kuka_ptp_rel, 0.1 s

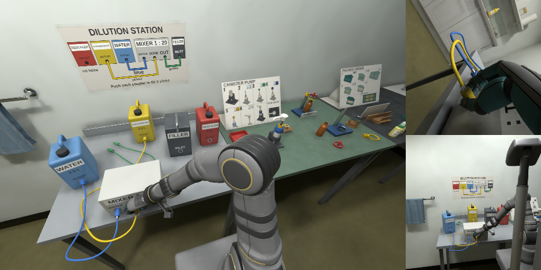R joints 8 19 41 131 100 25 -163, 349 305 49, 28 23 -93, -6 97 22, 12, tips 13 27 104, 19 51 105, 6 51 105. Torso joints 497. Base. Camera 19 136 658, 73 -21 -65, -27 -96 0

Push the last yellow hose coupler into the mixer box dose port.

PTP_REL {A1 -5.08, A2 -1.11, A3 -3.36, A4 -1.89, A5 -13.31, A6 -2.04, A7 14.77}
GRIP(0.0)
